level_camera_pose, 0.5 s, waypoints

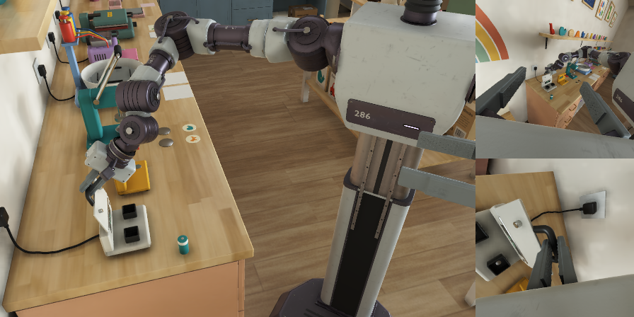R -387 662 731, -68 71 -18, -68 -71 -18, 12. L 235 311 408, -84 7 53, 53 11 84, 104. Camera 1733, 0 61 80, 100 0 0
R403666433432571482432429482012 L559578352416507553553511584104

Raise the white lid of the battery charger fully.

R403665433432571482432429482022
